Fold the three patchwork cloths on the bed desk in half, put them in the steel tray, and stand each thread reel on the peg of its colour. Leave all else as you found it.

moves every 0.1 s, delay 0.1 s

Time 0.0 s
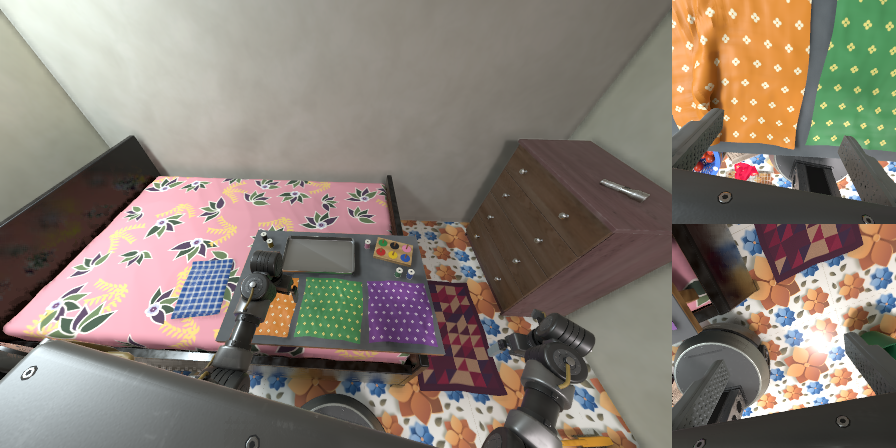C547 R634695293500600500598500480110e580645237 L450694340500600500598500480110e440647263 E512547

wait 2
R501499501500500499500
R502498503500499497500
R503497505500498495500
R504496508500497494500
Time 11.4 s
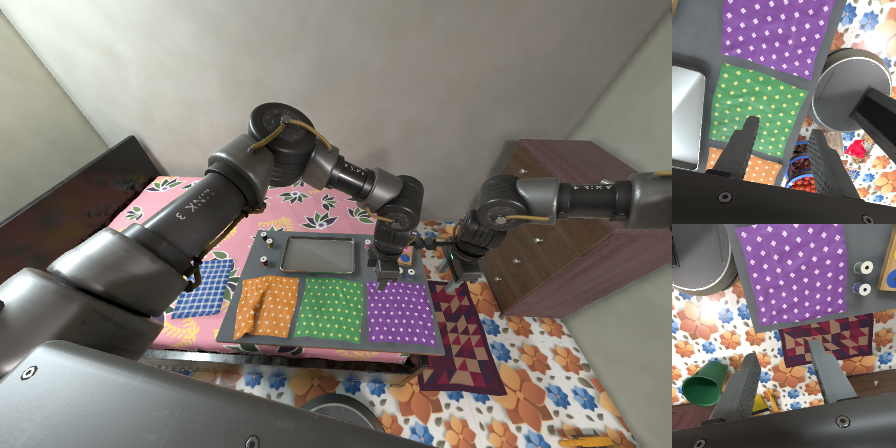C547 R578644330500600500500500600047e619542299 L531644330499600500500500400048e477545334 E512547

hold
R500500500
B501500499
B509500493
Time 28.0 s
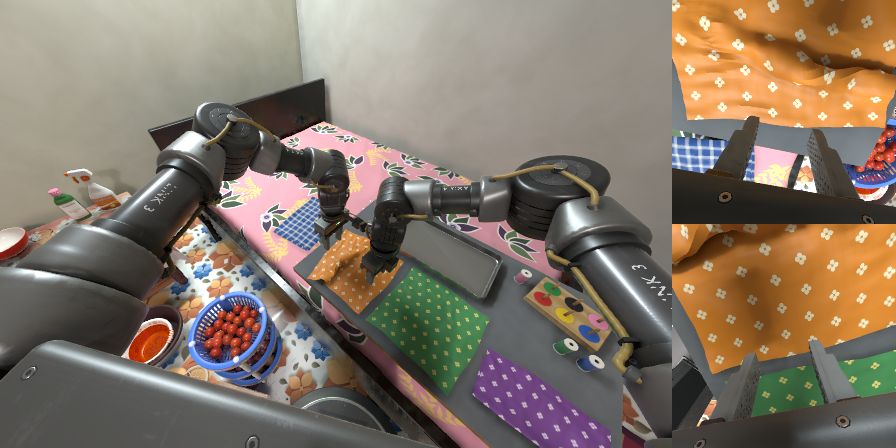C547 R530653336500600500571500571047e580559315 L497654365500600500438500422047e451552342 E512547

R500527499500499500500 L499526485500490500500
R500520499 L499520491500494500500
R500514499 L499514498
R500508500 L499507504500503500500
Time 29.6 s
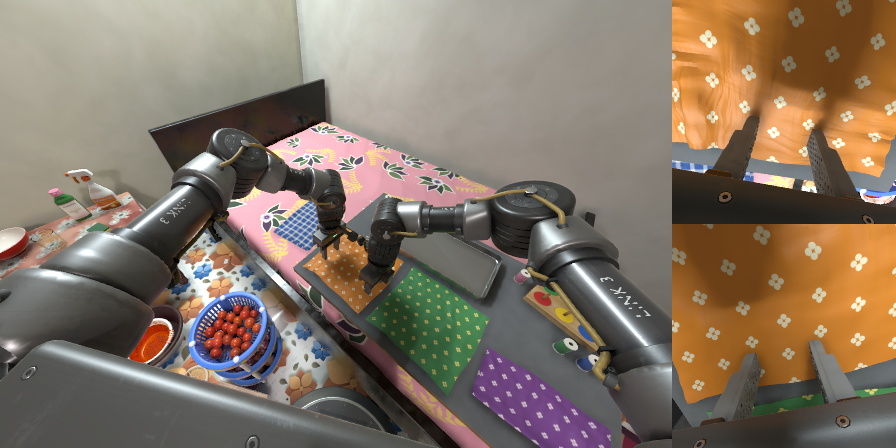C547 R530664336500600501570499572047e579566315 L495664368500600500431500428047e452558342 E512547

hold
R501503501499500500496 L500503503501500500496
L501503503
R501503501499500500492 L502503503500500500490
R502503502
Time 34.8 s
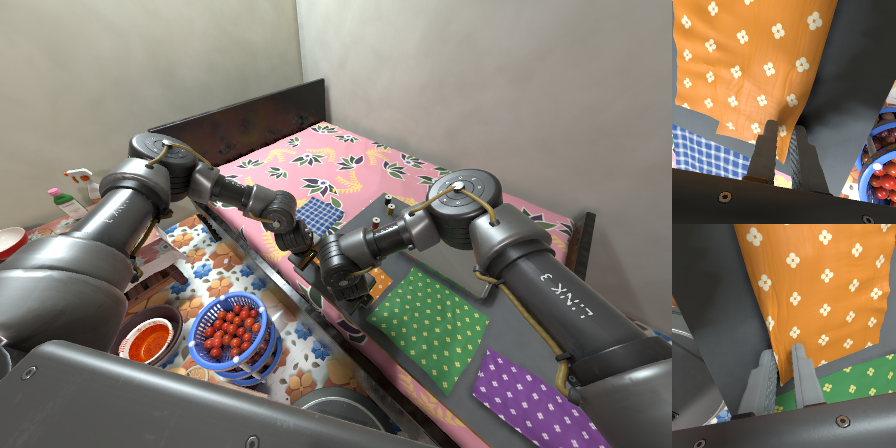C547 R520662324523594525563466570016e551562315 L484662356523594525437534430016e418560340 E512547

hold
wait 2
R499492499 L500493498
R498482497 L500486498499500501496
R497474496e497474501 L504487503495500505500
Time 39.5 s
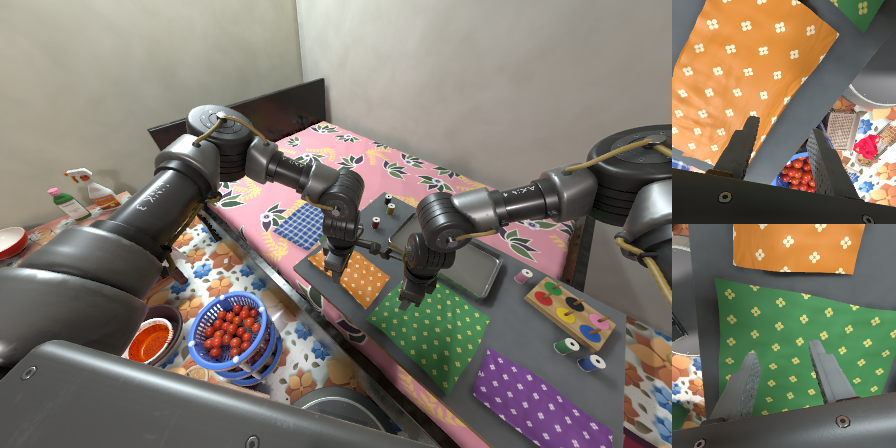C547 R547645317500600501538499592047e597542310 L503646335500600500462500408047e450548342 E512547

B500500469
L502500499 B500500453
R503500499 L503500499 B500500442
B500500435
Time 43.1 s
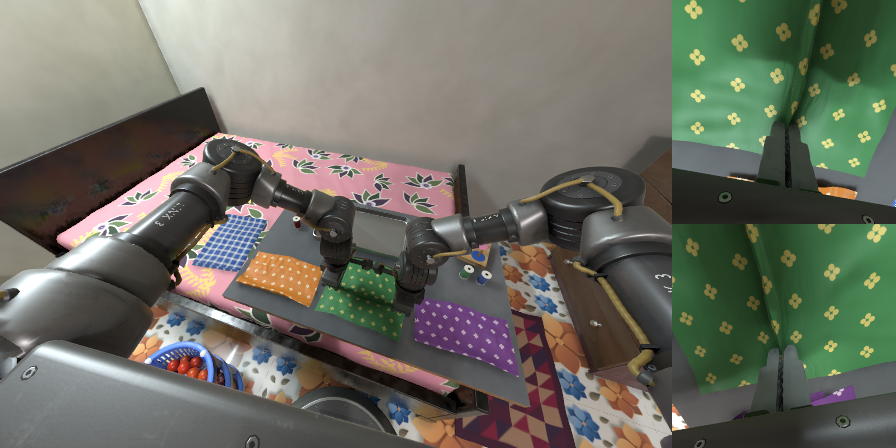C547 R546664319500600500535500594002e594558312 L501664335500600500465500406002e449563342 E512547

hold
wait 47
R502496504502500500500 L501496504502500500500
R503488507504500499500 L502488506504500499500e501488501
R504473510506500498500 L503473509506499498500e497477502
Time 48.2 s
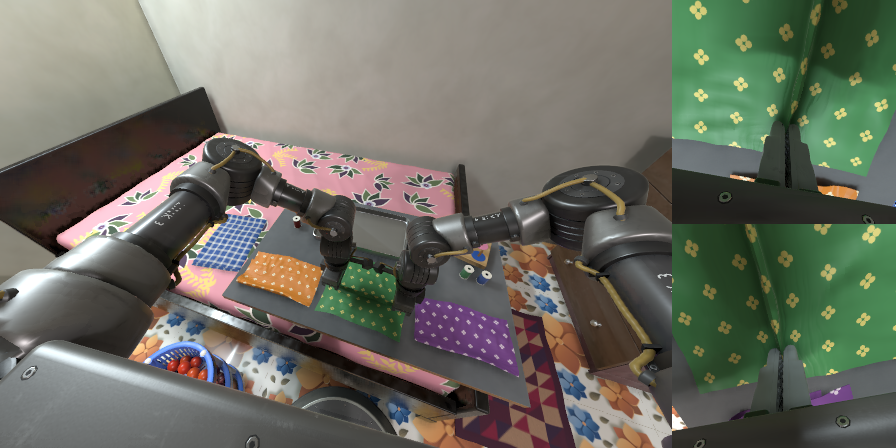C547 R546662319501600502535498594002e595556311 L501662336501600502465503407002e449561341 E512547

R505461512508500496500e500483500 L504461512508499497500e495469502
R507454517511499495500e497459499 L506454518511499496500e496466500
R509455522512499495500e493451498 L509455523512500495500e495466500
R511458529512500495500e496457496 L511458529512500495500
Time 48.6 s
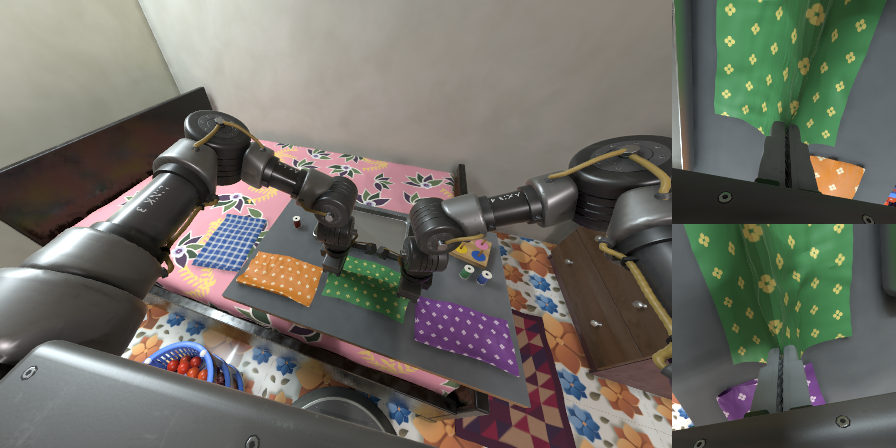C547 R549644327506598517534482592002e594540311 L504644344506598517466518408002e447547342 E512547

R512464531511500496500e499472495 L512464532511500496500
R512474531509500497500e502480495 L512474531510500497500
R511485526507500497500 L510485526507500498500
R505498513504500498500 L505498513505500498500
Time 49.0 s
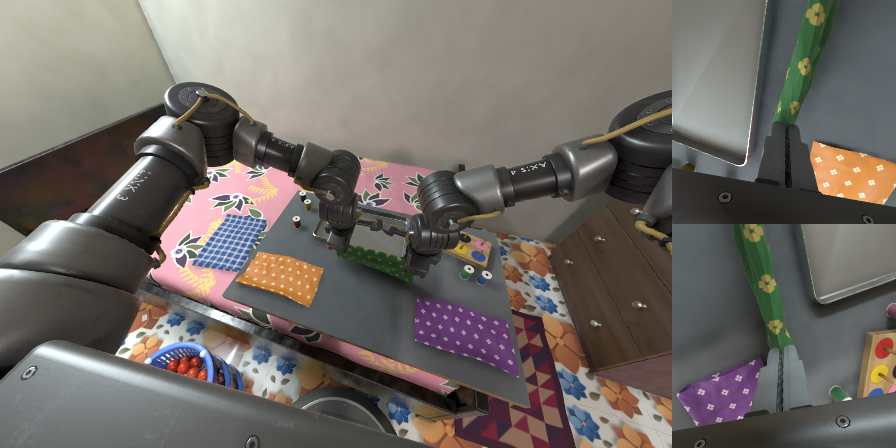C547 R554633339511595530533468589002e594531309 L508632356511595530467531411002e447540341 E512547

R499507499502500499500 L499507499
R494514485 L494514485
R491517476 L491517476
R489519469501500500500 L488518470
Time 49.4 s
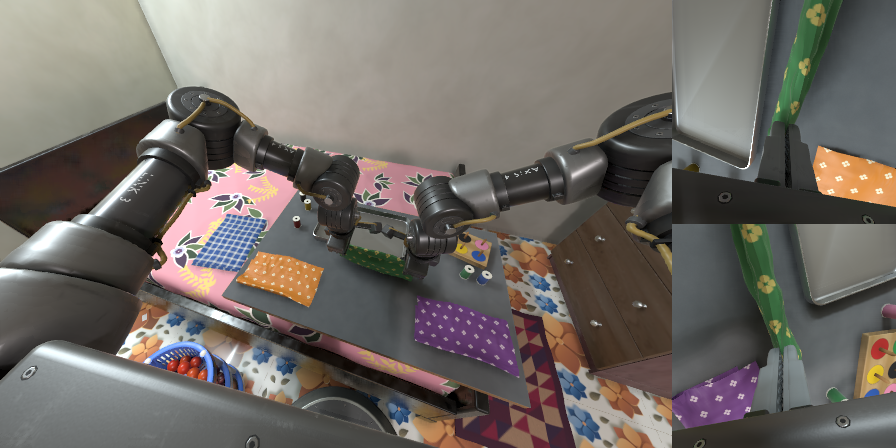C547 R551638333512594532532466588002e592535311 L506638350512594532468534412002e446543342 E512547

R487519466 L487519467
R486521463e474516509 L486521464
R486523462 L486523462
R487526463 L485526462e514519500
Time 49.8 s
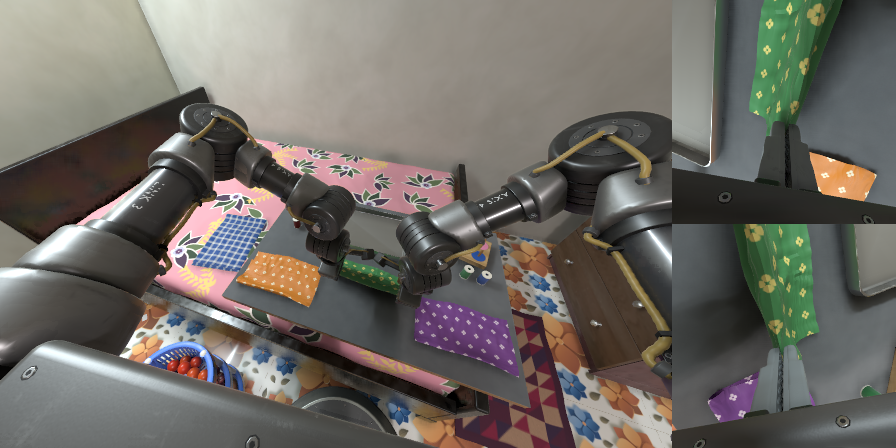C547 R546647318511594533532465588002e582543314 L500647334512594532468534412002e448550342 E512547

R487528464499500499500 L486528464
R488528467 L488529468
R490527472 L489527473
R493521480 L492521480
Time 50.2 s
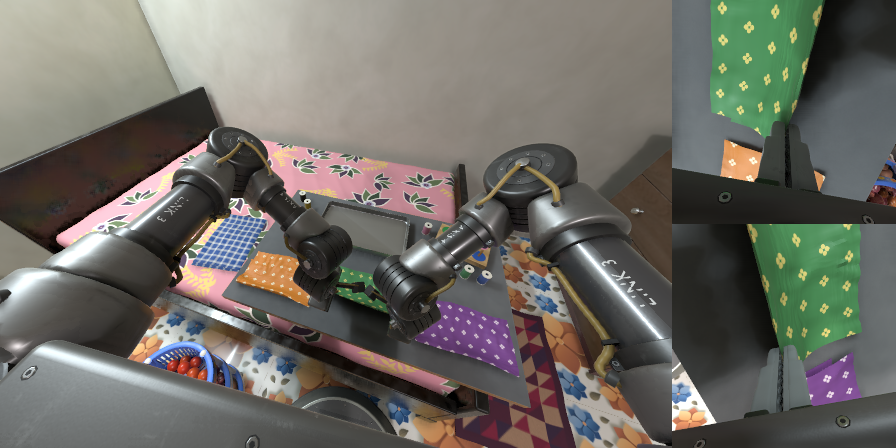C547 R542657306512594532532466588002e569555316 L496657323512594532468534412002e454560341 E512547

R495515486500500500514 L494515485500500500514
R498508492 L497508492
R499503496 L499503497
hold
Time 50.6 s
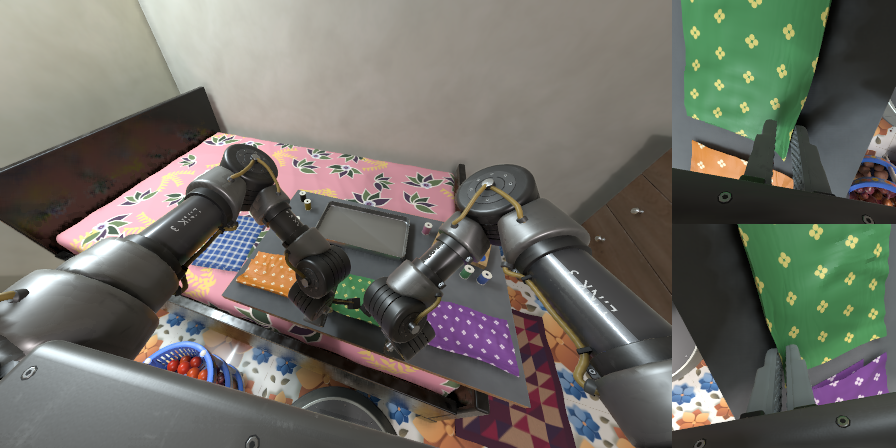C547 R540662302512594532532466588016e564560316 L495662319512594532468534412016e456565340 E512547

hold
hold
L500500500
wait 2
R500494499 L499494498
R501487497500500500504 L501487497500499500504
R508481498498498501500 L509481495498498501500e519474498
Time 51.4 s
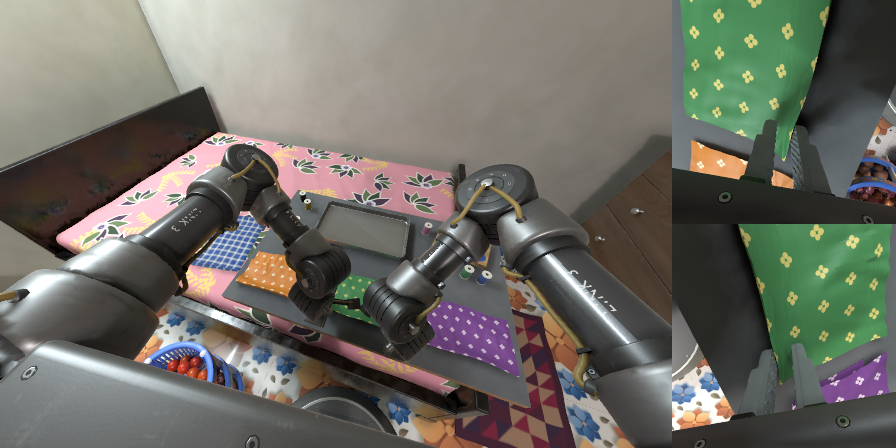C547 R540660302512594532532466588016e564558316 L494660318512594532468534412016e457563340 E512547

R519478500496496501512 L518478493496496501508e527464495
R535481504493493502500 L532480492493493502500e529469493
R546486507490491503509 L544485491490491503509e527479491
R552490509488490503500 L550489490488489503500e527488490
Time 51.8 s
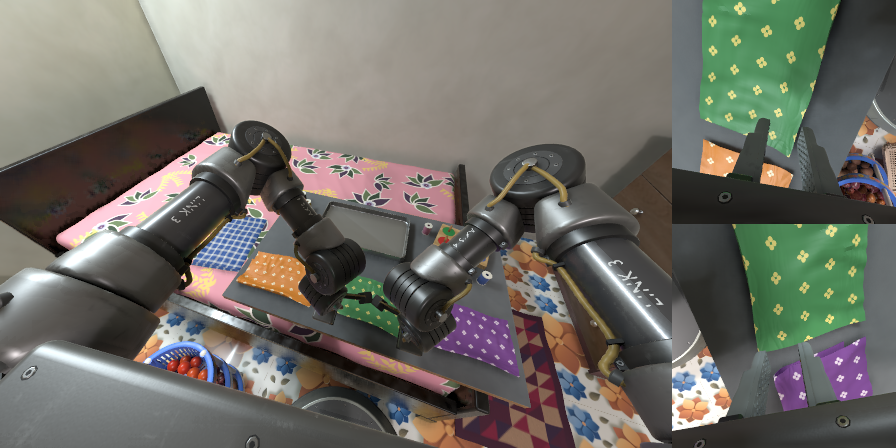C547 R551652303508596525526473593035e591549313 L504652316508596526474527407035e469551338 E512547

R553490510488489503508e591484460 L551490491488489502508
R552490509488488503500e575484457 L551491490488489502500
R549490508489489503505e560489458 L548491491489490502505
R542493507491491502500e545496465 L540493492491491501500
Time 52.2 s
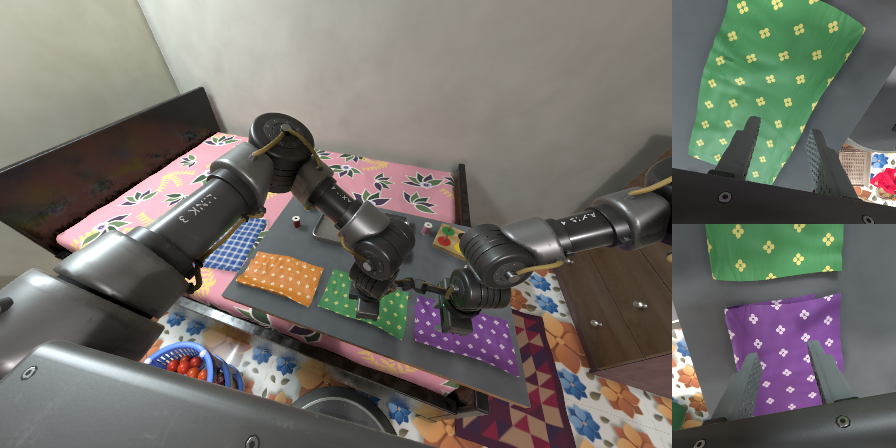C547 R572648307502600509512491599050e623543296 L525648312501600509489509401050e481549332 E512547

R532494505494493501500e529503475 L530494495493493501500
R518496504496496500500e516505486 L517497498
R507499501e504502496 L505499499498499500500
hold
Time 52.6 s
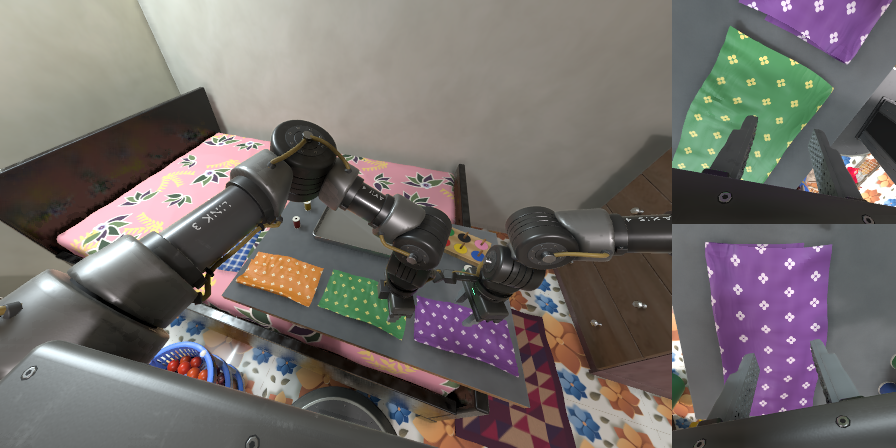C547 R583646309499600500504500600050e631544289 L536646310499600501497501400050e486550330 E512547

hold
R500500500 L500500500
hold
hold
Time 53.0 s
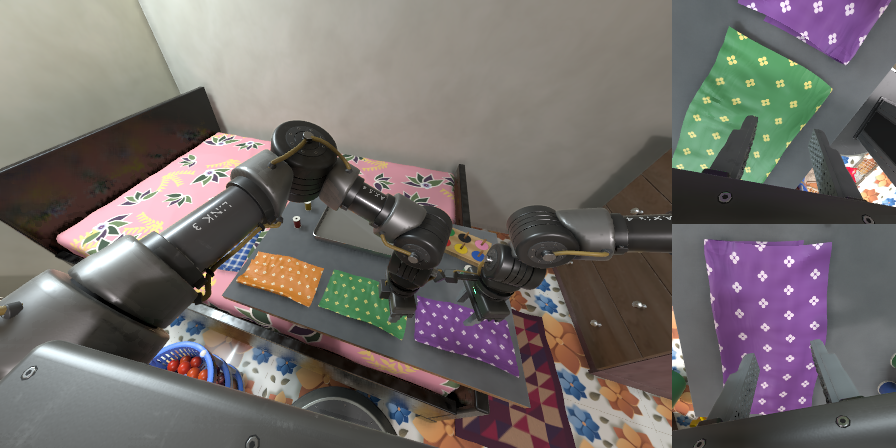C547 R584646308500600500504500600050e631544289 L536646310500600500497500400050e486550330 E512547

B500500495
B500500482
B500500465
L502500499 B500500449
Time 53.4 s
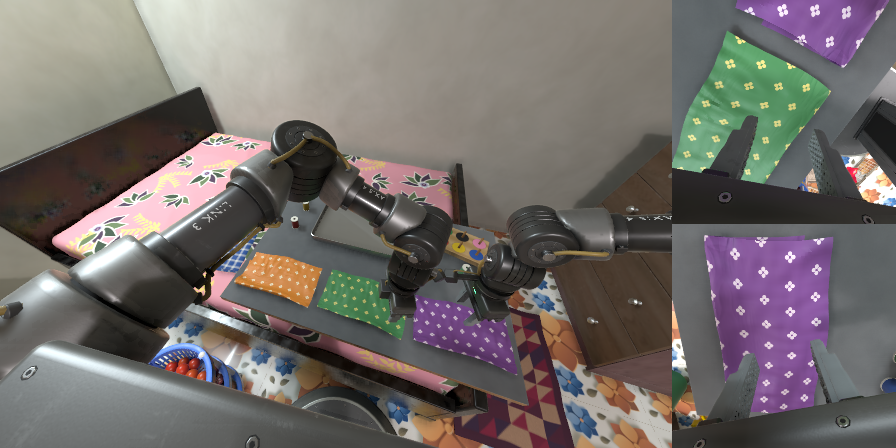C547 R584646308500600500504500600050e633544287 L537646310500600500497500400050e489550330 E512547

R502500498 B500500441
B500500438
L500500499 B500500441
B500500453
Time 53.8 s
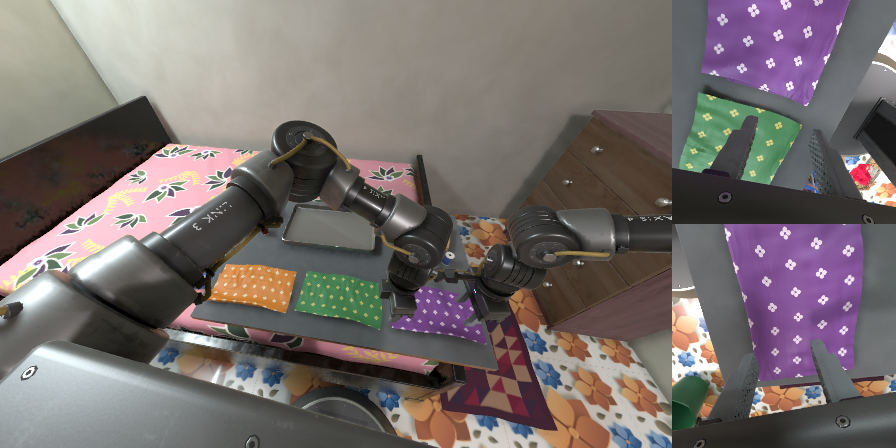C547 R584646308500600500504500600050e633544286 L536646310499600500497500400050e488550330 E512547

L499500500 B500500468
B500500486
R498500502 L497500502
hold
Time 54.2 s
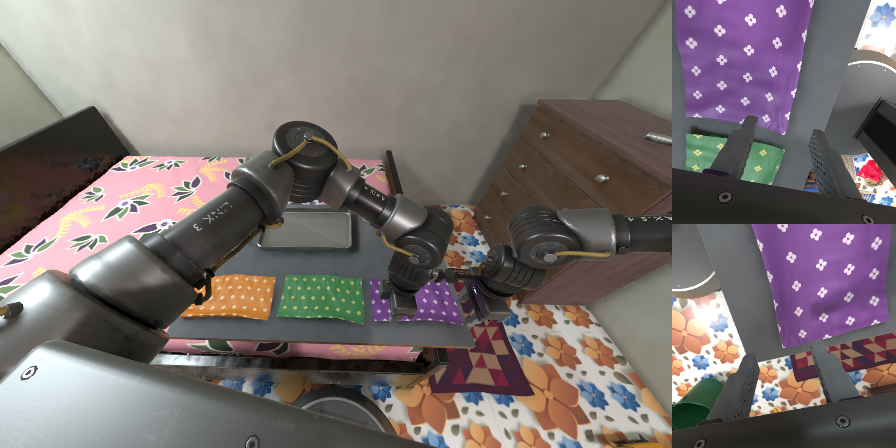C547 R584646308500600500504500600050e631544289 L536646310499600500497500400050e486550330 E512547

hold
L501499499
R501500499
hold
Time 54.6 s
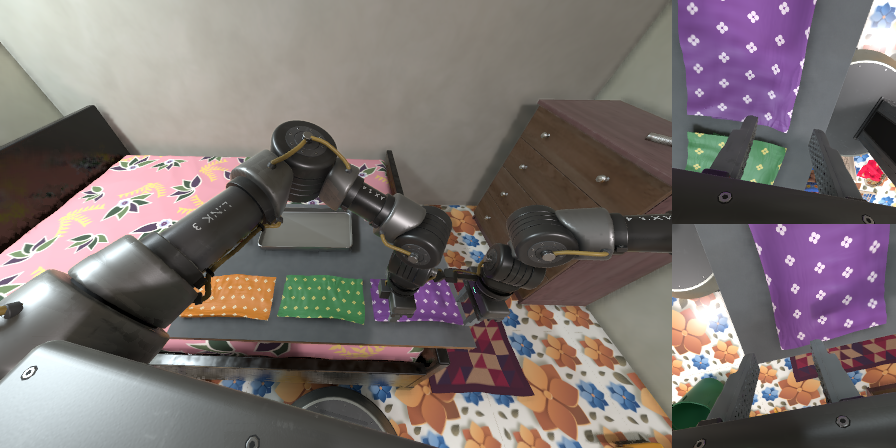C547 R584646309500600500504500600050e631544289 L536646310500600500497500400050e486550330 E512547

hold
R500508501 L498508500
R500517501500499500500 L498517501500499500500
R500527502500498500500 L497527502500498500500
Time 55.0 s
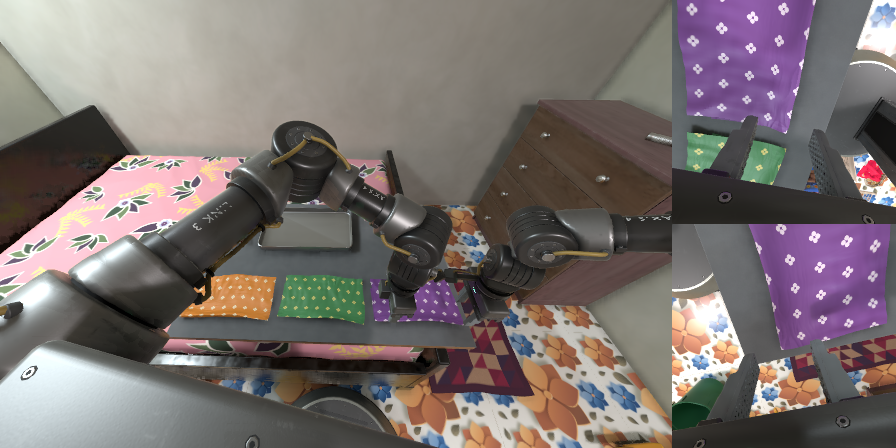C547 R584648309500600500504500600050e631547290 L536648310500600500497500400050e486553330 E512547

R500532503500497500500 L496533502500498500500
R500531502 L496532501
R500525501 L498525500500499499500
R500516500 L499516499
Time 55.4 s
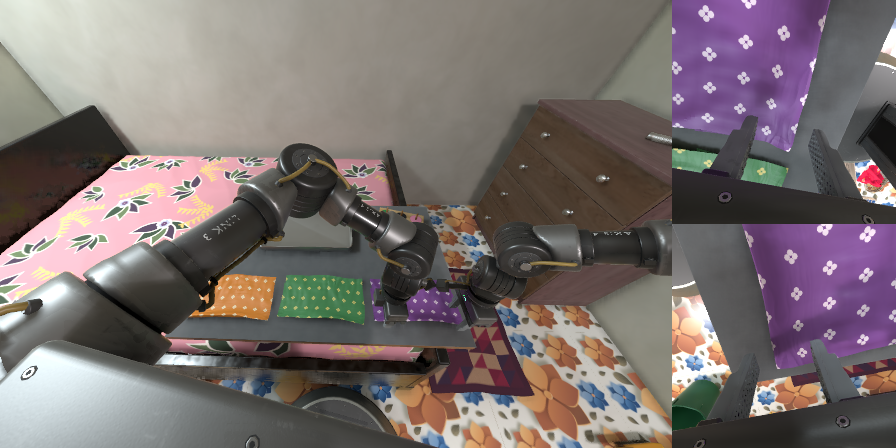C547 R584661309500600500501500600050e630556291 L535661311500600500499500400050e486562329 E512547

R501509499501500500492 L499510498500500500492
R500504498
R500503497500500500480 L500503498500500500480
R500502496 L500503497
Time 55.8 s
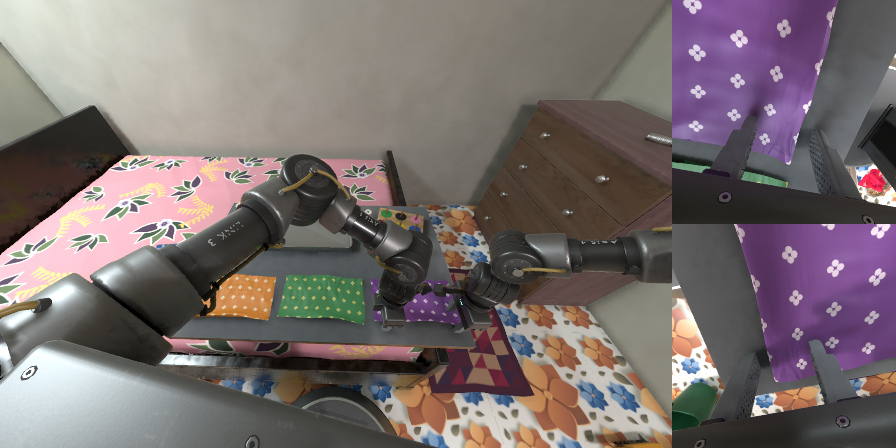C547 R584664310500600501501499600035e630558291 L535664311500600501500501400036e486564330 E512547

R500502495498500500487 L500503495499500500490
R501502495 L500503494499500500490
R501503496499500500491 L500503496499500500490
R501503496499500500491 L500503496498500500490
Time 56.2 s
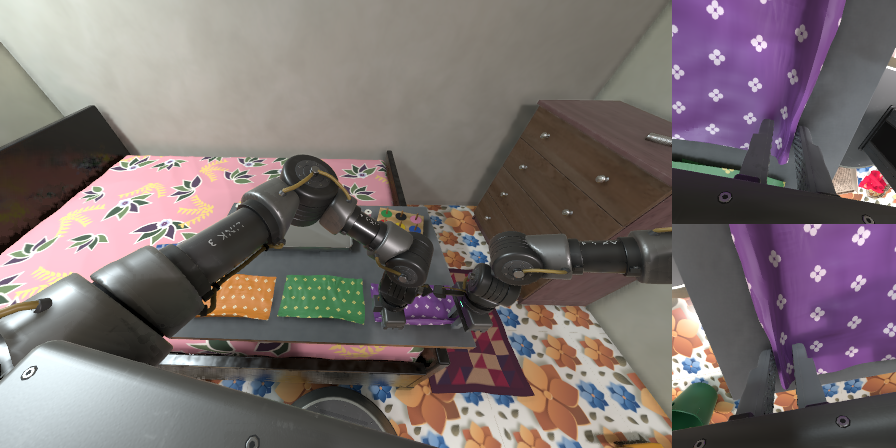C547 R584664309500600500500500600011e630558291 L535664310500600501500501400021e486564329 E512547

L500503495498500500490
R501503498499500500495 L500503497499500501494
R501503497 L500503497499500501494
Re500498501
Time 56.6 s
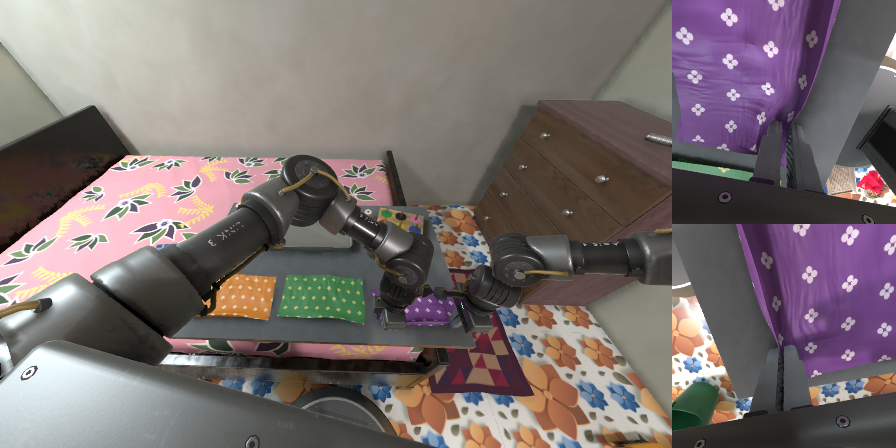C547 R584664308500600500500500600002e631558291 L535663309500600501500501400005e487564329 E512547

L499506498
hold
L499506498499501500490
hold
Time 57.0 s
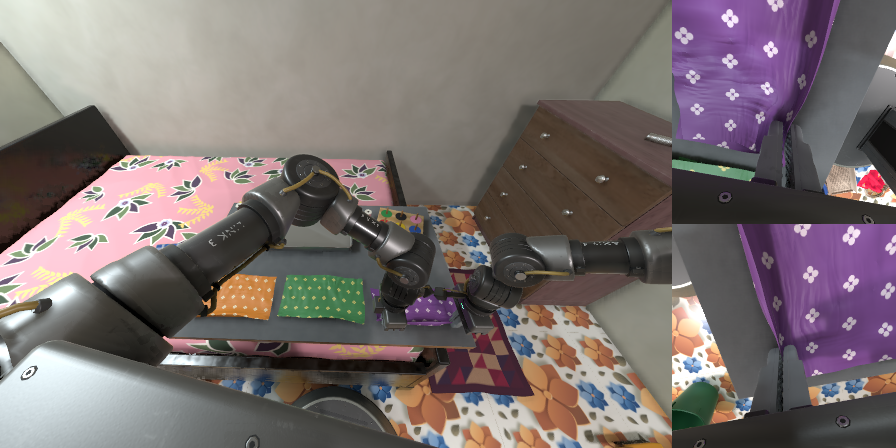C547 R584664308500600500500500600002e630558291 L535663309500600501500501400004e487563329 E512547

hold
hold
hold
R500495502501501500500 L498499499499500501500e501496500
R499485505502501500500 L497490503500501501500e499489502
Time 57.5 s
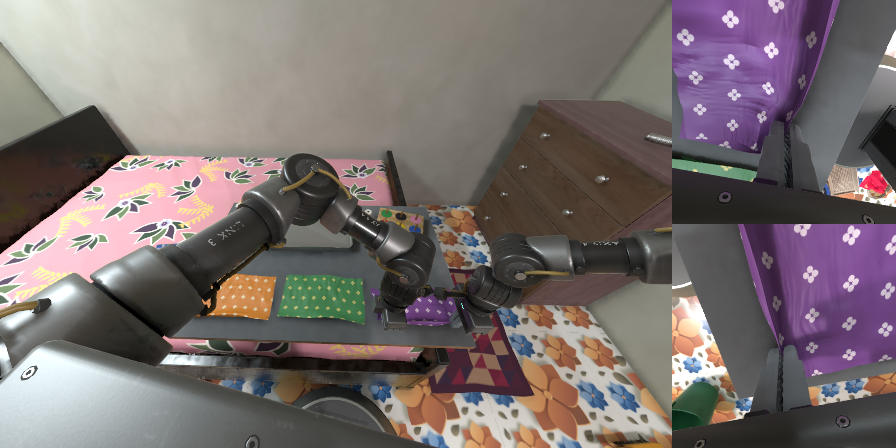C547 R584664307500600500500500600002e630557291 L535662309500600502500502400003e487562329 E512547

R497469510504501500490 L496475507502502500500e497477504
R496456513505502500500 L495458514504502500500
R494450517506503499500 L493449520506502500500
R492451521506503499500 L492451524506502500500
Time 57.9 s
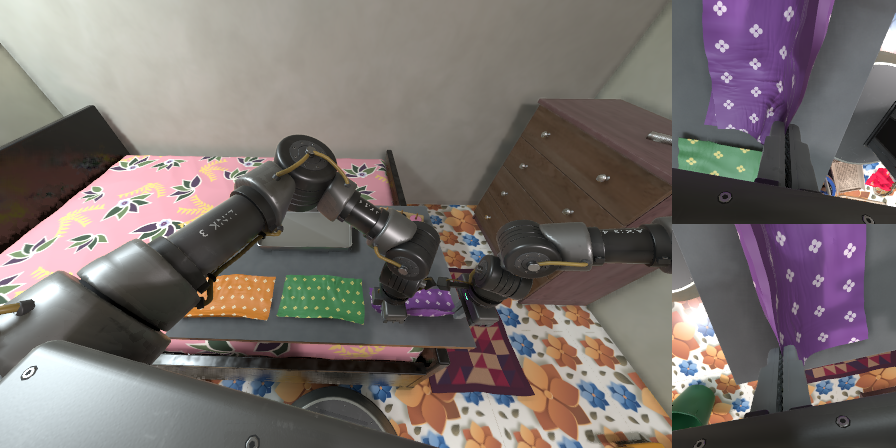C547 R582649312500600507503493600002e631545290 L533649313500600506497506400002e484549331 E512547

R491454527506503499500e491465503 L491454530506503500500
R490457531506502500500e487466504 L489457536506503500500
R489459534506502500500 L489458539506502500500e480457501
R488460536506503499500 L488460540506502500500e482455497
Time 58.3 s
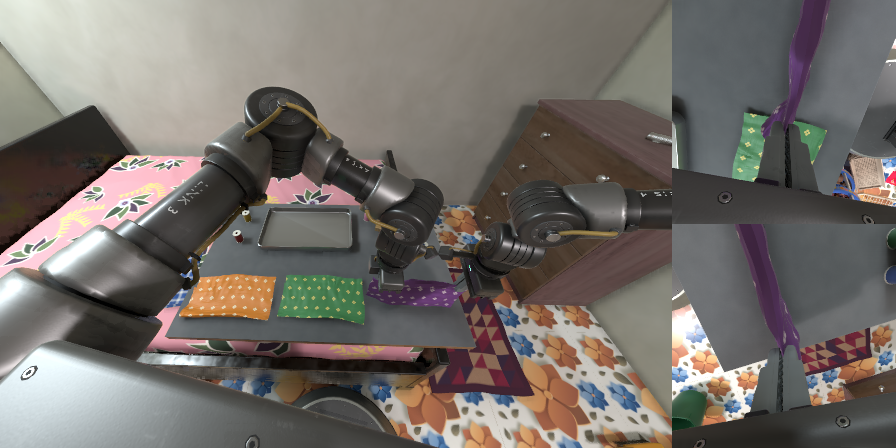C547 R578631323501599515506485599002e626532291 L529631326501599515493515401002e476533333 E512547

R488466538506503499500 L488466543507503499500e480464498
R486474540506503499500 L487475545507504499500
R485486544507504499500 L485486550507503499500
R484495549508504499500 L484494555508503499500
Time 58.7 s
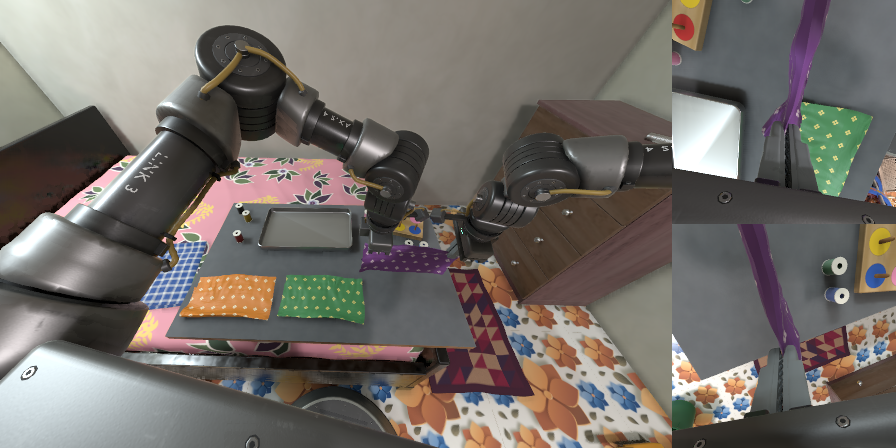C547 R573617340503597523511477597002e617525296 L524617345503597524489524403002e467523333 E512547

R483500550508504498500 L484500557508504499500
R483501550509504498500 L484501557508504498500
R483501550509503498500e468507519 L484501556508504498500
R483501550509503499500e467508518 L484501556509504498500
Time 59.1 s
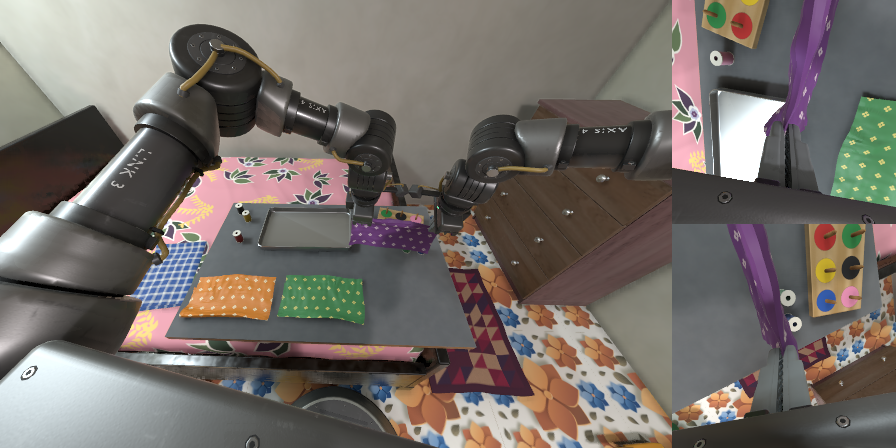C547 R566617360506594534515466593002e604528304 L517617368506594533485534407002e458525336 E512547

R483501551509504499500e465510517 L484501557509504499500
R484502550509504499500e465513516 L484501556509503499500
R484502548508504498500e462514515 L485501554508503498500
R485501546507504498500e460515514 L486501552507504498500
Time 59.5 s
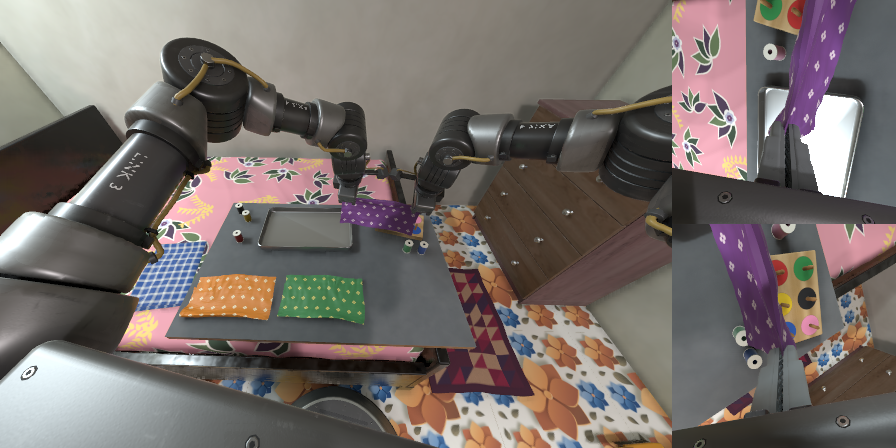C547 R558617381510589544519455587002e589533311 L510617392510590544481545413002e452529338 E512547

R486501542505503499500e460516511 L487500547505503499500e495516505
R488501539503503499500 L488500543503503500500e501518504
R490502533 L491500537
R492501528501502500500 L492501531501502500500
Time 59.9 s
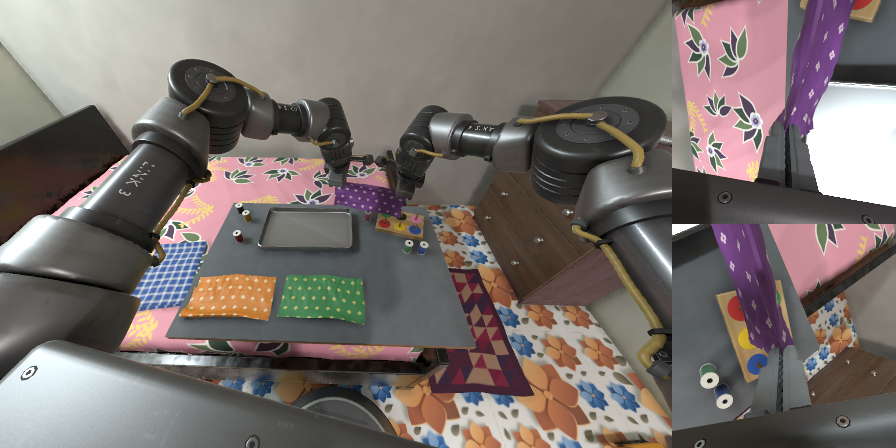C547 R552617398513587547523451584002e571539315 L504617411513587547477549416002e453536340 E512547

R495501518 L495500520
R497500510 L497499511501501500500
L499499504
hold
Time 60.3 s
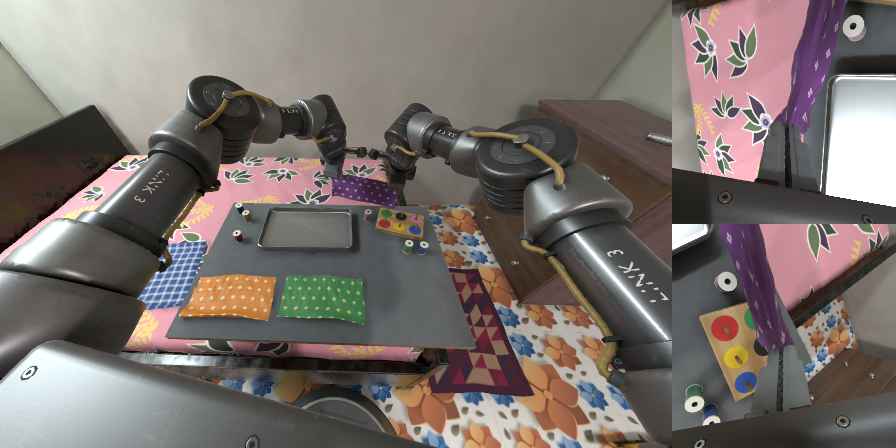C547 R550617405513587548524450584002e562544316 L502617419514587548476550417002e455539340 E512547

hold
hold
hold
B500500502
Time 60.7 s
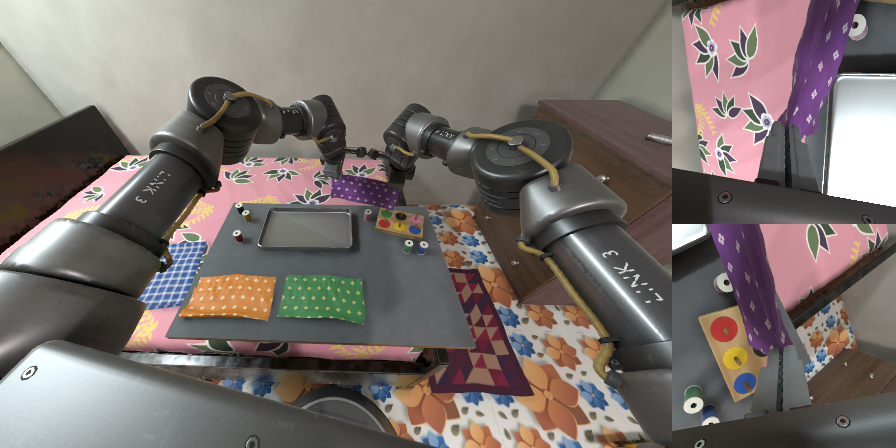C547 R550617405513587548524450583002e562544316 L502617419514587548476550417002e455539340 E512547

B500500513
B500500531
R497499501 L497500500 B500500548
R495499501 L495500501 B500500558
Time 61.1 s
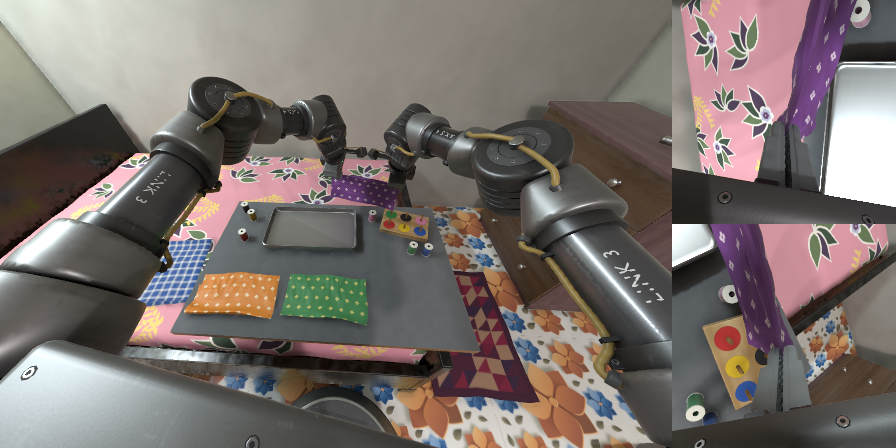C547 R550617405513587548524450583002e559544317 L502617419513587548476550417002e451539339 E512547

B500500561
L499499500 B500500556
B500500544
R503500499501500500500 B500500528
